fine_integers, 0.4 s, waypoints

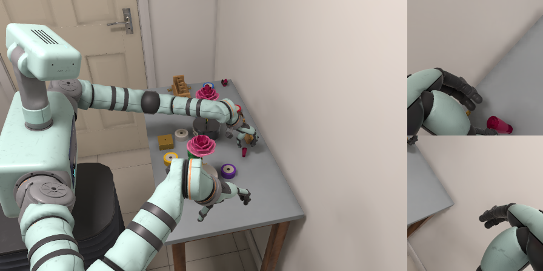R 479 -312 1108, 0 0 -100, 97 26 0, 81, tips 13 -20 98, 18 98 99, 3 98 100. L 711 127 868, 1 1 -100, -100 1 -1, 36, tips 13 -15 105, 18 -64 105, 3 -64 105. Base. Camera 322 -748 1754, 18 73 -67, 97 -23 1
47874,-31241,110803,19138,24862,2,8060,1291,-1985,9826,1765,9800,9907,344,9849,10042,71144,12732,86796,-22012,22314,0,3633,1252,-1466,10455,1801,-6356,10516,347,-6361,10523,0,0,0

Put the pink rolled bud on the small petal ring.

47883,-31214,110824,19132,24854,-15,8033,1302,-1974,9855,1755,9851,9921,350,9851,10037,71057,12947,84424,-22012,22316,21,3633,1266,-1458,10456,1801,-6361,10514,344,-6418,10500,4,2,1
